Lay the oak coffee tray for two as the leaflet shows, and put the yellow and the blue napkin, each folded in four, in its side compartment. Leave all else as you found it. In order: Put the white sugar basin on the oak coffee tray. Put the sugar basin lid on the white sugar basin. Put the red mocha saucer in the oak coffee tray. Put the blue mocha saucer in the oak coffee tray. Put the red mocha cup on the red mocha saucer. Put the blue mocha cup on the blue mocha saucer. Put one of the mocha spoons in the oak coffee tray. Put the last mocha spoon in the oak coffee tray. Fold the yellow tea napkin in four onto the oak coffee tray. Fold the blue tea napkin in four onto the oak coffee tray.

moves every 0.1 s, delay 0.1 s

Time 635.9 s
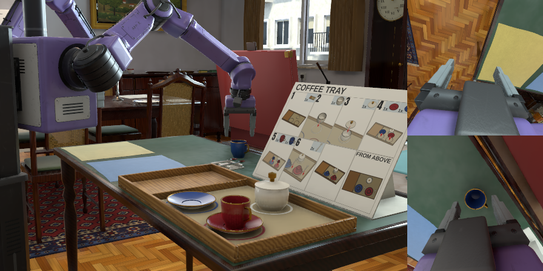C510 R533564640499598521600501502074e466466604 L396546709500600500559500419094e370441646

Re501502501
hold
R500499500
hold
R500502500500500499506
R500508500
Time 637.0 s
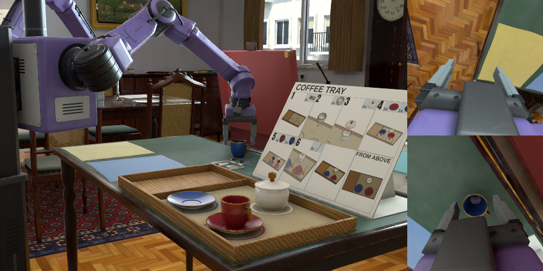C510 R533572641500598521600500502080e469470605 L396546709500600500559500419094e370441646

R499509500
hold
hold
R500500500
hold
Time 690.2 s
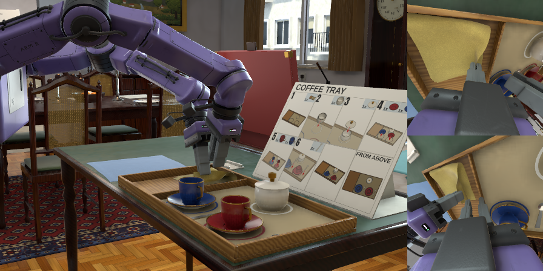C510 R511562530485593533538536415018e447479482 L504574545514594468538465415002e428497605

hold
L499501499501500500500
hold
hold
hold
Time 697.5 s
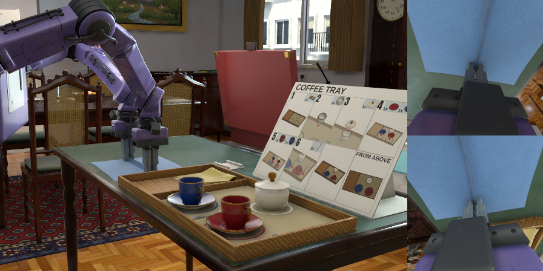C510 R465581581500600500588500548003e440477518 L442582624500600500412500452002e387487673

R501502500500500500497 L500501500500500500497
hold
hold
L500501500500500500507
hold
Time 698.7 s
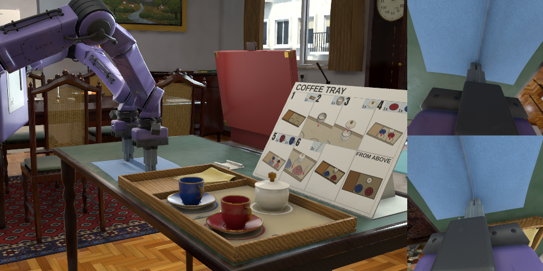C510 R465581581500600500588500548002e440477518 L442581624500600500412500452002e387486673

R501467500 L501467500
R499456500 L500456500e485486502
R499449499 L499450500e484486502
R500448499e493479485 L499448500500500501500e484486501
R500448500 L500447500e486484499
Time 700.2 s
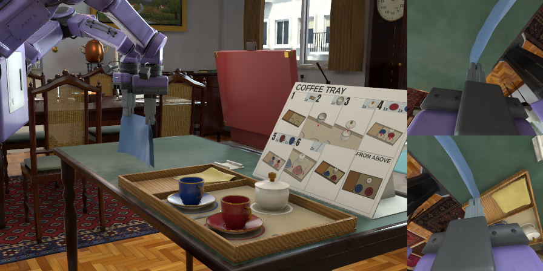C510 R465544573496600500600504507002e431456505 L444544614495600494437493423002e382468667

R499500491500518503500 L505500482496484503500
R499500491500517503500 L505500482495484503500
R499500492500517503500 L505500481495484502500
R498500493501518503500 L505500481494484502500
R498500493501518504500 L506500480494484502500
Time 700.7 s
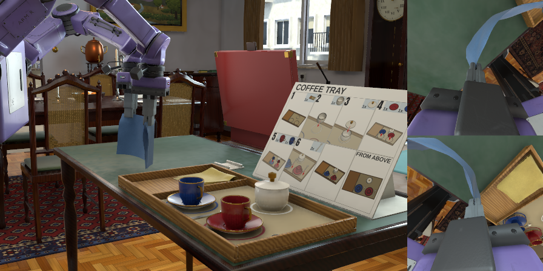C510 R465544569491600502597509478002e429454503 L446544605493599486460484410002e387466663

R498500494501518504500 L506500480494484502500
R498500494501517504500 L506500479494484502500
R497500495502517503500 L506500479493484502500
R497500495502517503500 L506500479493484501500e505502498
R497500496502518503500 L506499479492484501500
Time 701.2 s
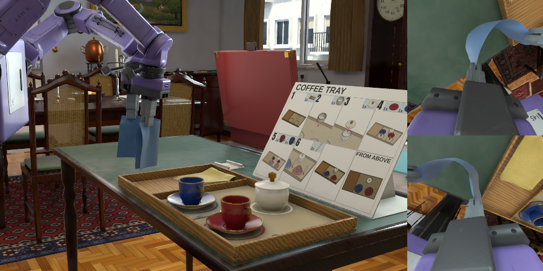C510 R464544566487599508586515452002e428452501 L449544596495597474485474405002e390465660

R497500496502518504500 L506499478492484500500
R497500497503518504500 L507499477492484500500
R497500496503517503500 L507500477492484500500
R497499497503517503500 L507500476492484499500
R497499497503517503500 L506500476492484499500
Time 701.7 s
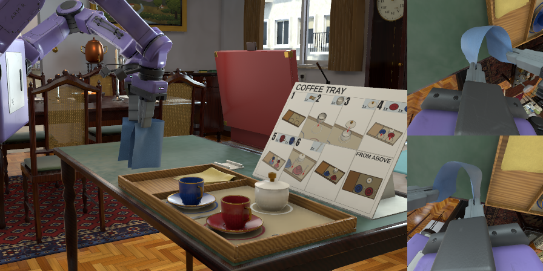C510 R462544565485598516568522430002e426450498 L453544585504593462510462408002e392464658

R496500498504518503500 L506500476492485498500
R496500498504517503500 L507500477492485498500e503497495
R497500498504516502500 L507500478492485497500
R497500498503515502500 L506499480493486497500
R498500499503512501500 L504499484494490498500
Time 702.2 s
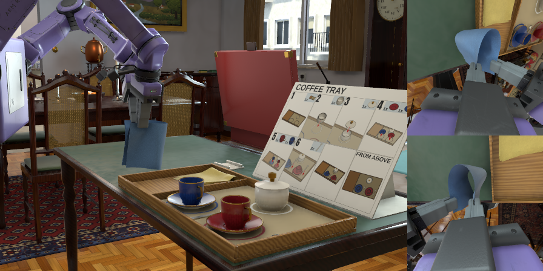C510 R461544564486596525546529416002e423447495 L456544574517587454530451418002e393461654

R498499499502508501500 L502500489496493498500
L501500494
R500500500
hold
R500500500500500500500 L500500500
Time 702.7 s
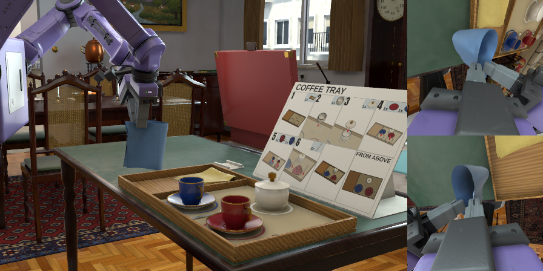C510 R460544564487595528539531413002e423447494 L457544571522585452534447422002e393460652

hold
hold
hold
hold
R500500499
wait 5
R502505495 L502505495
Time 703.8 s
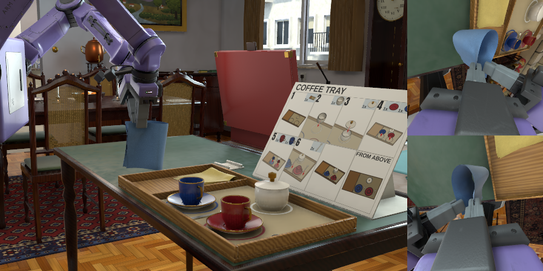C510 R460544564487595528539531413002e423447494 L457544571522585452534447422002e393460652

R505511488 L505509488
R509515477e509506485 L510512477
R513515469 L514512469499499500500
R515517465 L515513465
R514520467 L514514467
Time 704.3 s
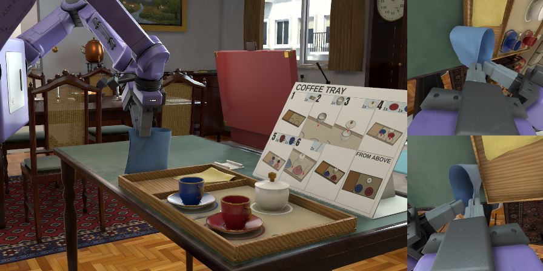C510 R465550553487595528539531413002e426449487 L462549561521585452535447422002e403460643

R513523470 L513515470
R512524472 L512516472e522510474
R512525473 L512517473
R512526474 L511517473
R511525475 L511517475
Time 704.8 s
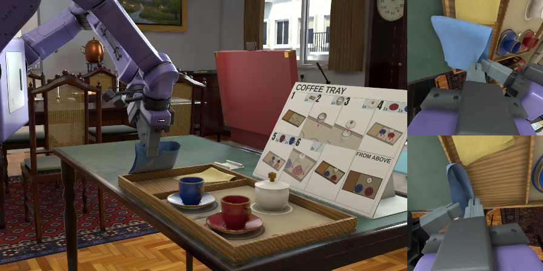C510 R471562540487595528539531413002e432455481 L467557548521585452535447423002e413464630

R510523477 L510516476
R509522478 L509515478
R508521480 L508514480
R508520481 L508513482500500500500
R508518482 L508512483
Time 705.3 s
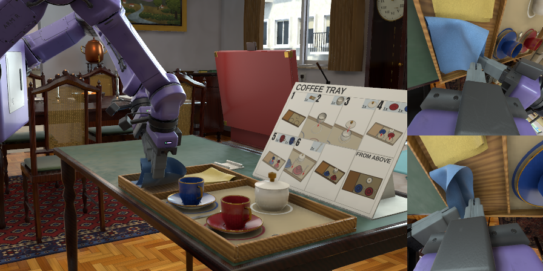C510 R475572530487595528539531413002e436461476 L472564538521585452535447423002e419470619

R507516484 L506510485
R505513487 L505508487
R503508493
R501503497 L501502497
L500500500
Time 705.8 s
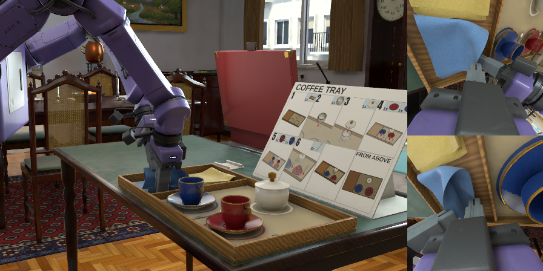C510 R478578525487595528539531413002e438465474 L474568533521585452535447423002e421473614

hold
hold
R500500500500500500516 L500500500500500500490
hold
hold
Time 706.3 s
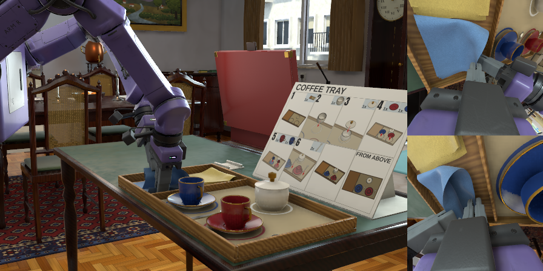C510 R478578525487595528539531413018e438464474 L474568533521585452535447423002e421473614

hold
R500499500
R501494497
R503487494 L500500499
R505477488501500500500 L500502498502500501500
R507471483502500501500 L501504496504500502500
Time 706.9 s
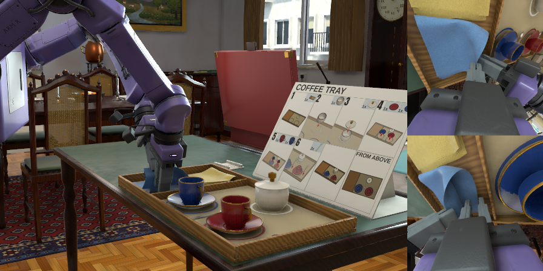C510 R478575523487595528539531413018e436462472 L474568533521585452535447423002e421473614

R509470479503500501500 L502507495506500502500
R509474478503500502500 L503508494507500503500
R508481481503500502500 L503509494507500503500
R506487487 L503509494507500503500
R503493494 L503509495507500503500
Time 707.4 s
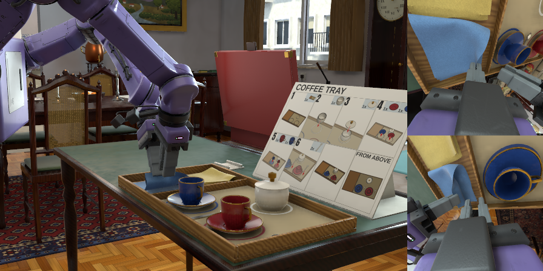C510 R482563514486593533538536415018e432461464 L475571530517590460537457418002e423476606

L502508495507500503500
R500500500 L501507495507499502500
L501506496506500502500
hold
hold
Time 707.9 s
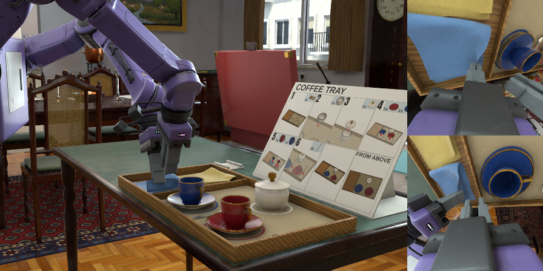C510 R483562513485593533538536415018e431460463 L476575528513595470539467414002e423479599

L500500500
hold
hold
R498495498500500500506 L500500500500500500522
R495488497 L500499500
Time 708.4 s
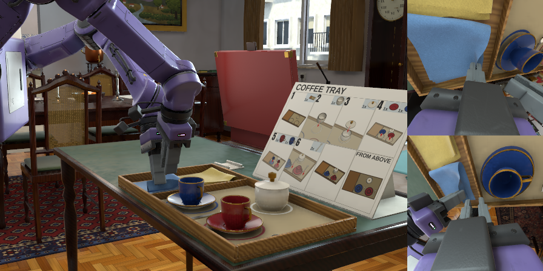C510 R483562513485593533538536415018e431460463 L476575528513595470538468414003e423479599

R491479495 L499492503e499496506
R488473494 L496483505e497489510
R488471493 L492473509e493480514
R488473493 L487466510e489473516
R491480495 L482461512
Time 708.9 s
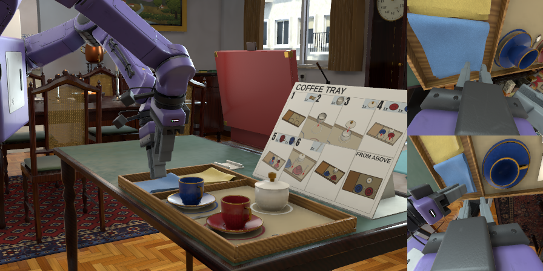C510 R478551511486593533538536415024e423454459 L474568530513595470538467414024e421472604

R494486496 L478459513
R496493498 L477460513
L478464512
R500499500 L483471509
L488480506
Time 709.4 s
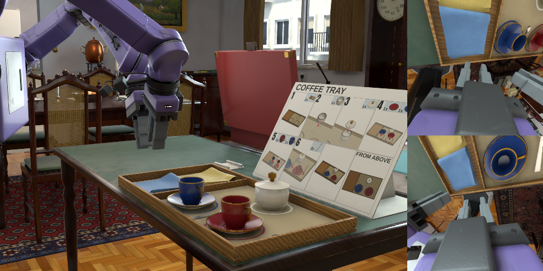C510 R476546509485593533538536415024e420452458 L465550536514594470538467414024e411458612

L494490503
L497496501
hold
hold
hold
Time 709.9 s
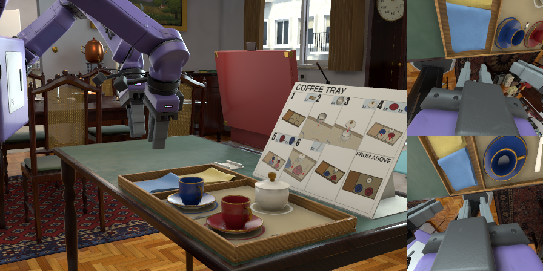C510 R476546509485593533538536415024e420452458 L462546537513595470538468414024e410456613

hold
hold
hold
hold
hold
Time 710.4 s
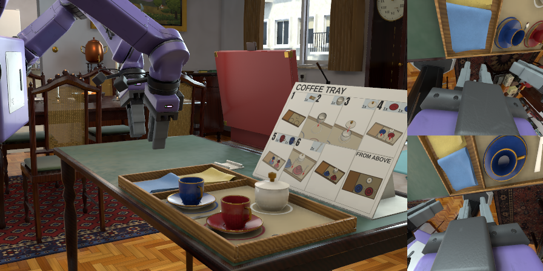C510 R476546509485593533538536415024e420452458 L462546537513595470539468414024e410456613

hold
hold
hold
hold
hold
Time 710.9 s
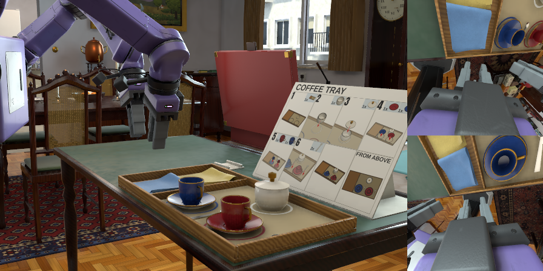C510 R476546509485593533538536415024e420452458 L462546537513595470539468414024e410456613

done
